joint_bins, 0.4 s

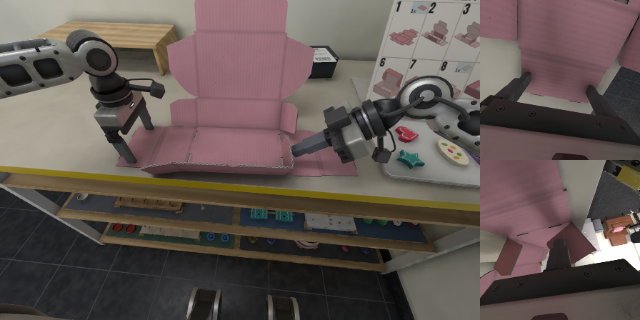R joints 57 55 -61 111 -72 60 -46, 412 -92 54, 1 76 -64, -100 2 0, 0. L joints 89 59 -94 101 89 -86 -46, 447 288 15, 0 0 -100, -100 -3 0, 108. Torso joints 343. Base. Head 5 50. Camera 115 6 362, 64 6 -76, 9 -100 0

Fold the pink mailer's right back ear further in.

127 134 134 108 139 135 112 1 128 128 128 128 128 128 128 250 128 128 128 128 128 128
